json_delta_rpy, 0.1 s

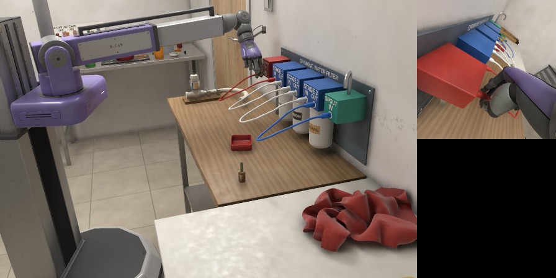R 750 266 987, 12 2 -99, 20 -98 0, 9, tips 14 37 121, 23 61 123, 6 60 123, -8 29 64, -17 31 56. Base. Camera 682 -1296 1415, -9 91 -41, 100 7 -6

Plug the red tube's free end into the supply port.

{"arm": {"position": {"x": 2.5, "y": 0.7, "z": 0.2}, "grip": 0.00, "thumb": {"thumb_x": -0.6, "thumb_y": 1.6, "thumb_z": 0.0}}}
